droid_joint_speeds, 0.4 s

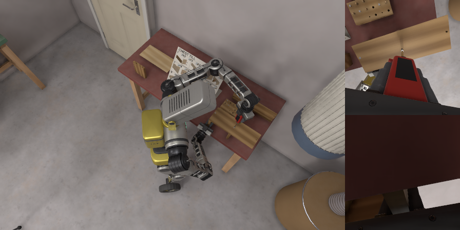R joints 33 6 -108 74 -92 -62 132, 349 156 73, 68 69 23, -71 70 -1, 18. L joints 104 18 -92 84 103 -94 82, 463 39 316, 0 0 -100, 26 -97 0, 42. Torso joints 476. Base. Camera 4 -500 1580, 3 43 -90, 99 -11 -2

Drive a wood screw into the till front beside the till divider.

[0.00, 0.00, 0.00, 0.00, 0.00, 0.00, 0.00, 1.00, -0.05, 0.00, -0.02, 0.02, -0.04, 0.05, 0.01, 0.71, 0.000, 0.000, 0.000, 0.000]
